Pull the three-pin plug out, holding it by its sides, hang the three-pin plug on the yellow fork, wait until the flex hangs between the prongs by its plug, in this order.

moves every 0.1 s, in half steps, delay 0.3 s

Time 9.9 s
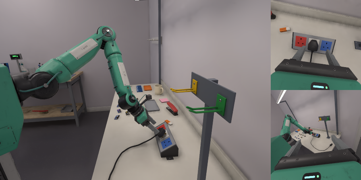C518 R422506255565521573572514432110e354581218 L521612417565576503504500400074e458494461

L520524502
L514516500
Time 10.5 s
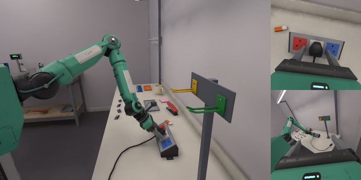C518 R423506255565521573572514432110e354581218 L528623420565576503505500400074e463506463

L498496502500500500460
L498498502500500500460
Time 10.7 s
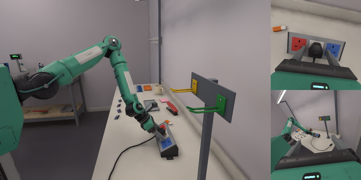C518 R422506255565521573572514432110e353581218 L529624420565576503505500400074e463506463

L498498500500500500460
L496498499500500500460
L496498499500502500490
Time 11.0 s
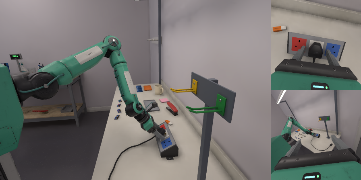C518 R422506255565521573572514432110e353581218 L529624420565576503505500400074e463506463

L496498499500502500490
L496498499498500500490
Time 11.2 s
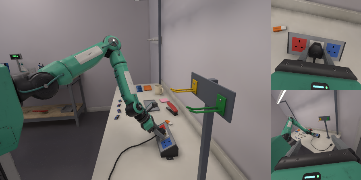C518 R422506255565521573572514432110e353581218 L529624420565576503505500400049e463506463

hold
L496498499500500500500
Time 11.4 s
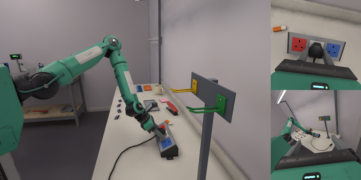C518 R423506255565521573572514432110e354581218 L529624420565576503504500400048e463506463

hold
hold
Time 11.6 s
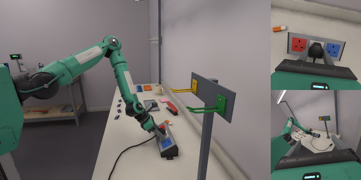C518 R422506255565521573572514432110e354581218 L529624420565576503504500400048e463506463

hold
hold
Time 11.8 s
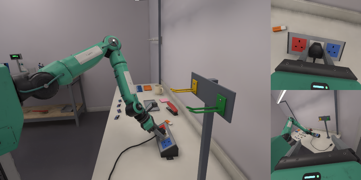C518 R422506255565521573572514432110e354581218 L529624420565576503504500400048e463506463

L492490499
L488482500
L484474499
L482466499
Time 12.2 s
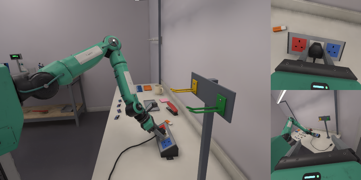C518 R422506255565521573572514432110e353581218 L529624420565576503504500400048e463506463

L475452492
L473436483500498498500
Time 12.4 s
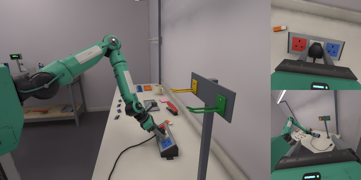C518 R423506255565521573572514432110e353581218 L528623420565576503504500400048e463504463

L479428460501498494500
L489426437500496490500e493480495
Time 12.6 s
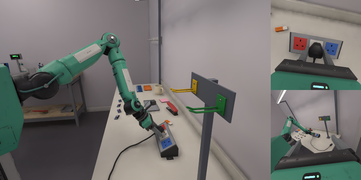C518 R422506255565521573572514432110e353581218 L526620420565576503504500400048e461501462

L498428420500496488500
L503430413502496486500
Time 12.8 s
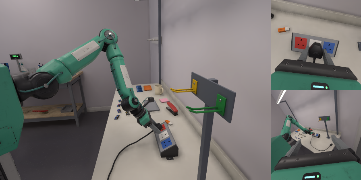C518 R423506255565521573572514432110e354581218 L523612417566575504505500400048e458493461

L504430411502494486500
L500426411501494484500
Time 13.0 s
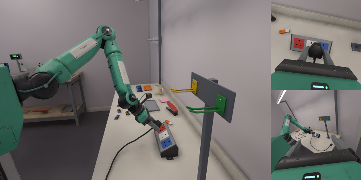C518 R422506255565521573572514432110e353581218 L522606412568573504506500400048e458493460

L495422412501494484500
L492422417501494482500
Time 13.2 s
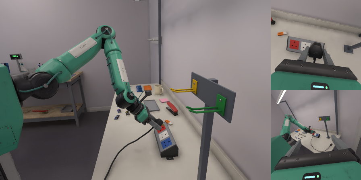C518 R423506255565521573572514432110e354581218 L523597401572569507508501400048e461495459

L490428429501494484500
L488436439501496484500e543576487
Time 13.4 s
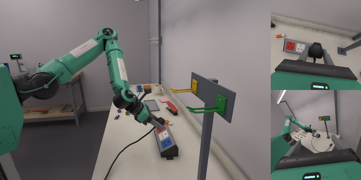C518 R423506255565521573572514432110e354581218 L523591394575566508510501400048e462497459

L489434447501494484500e541526465
L485424445501492482500e540444424
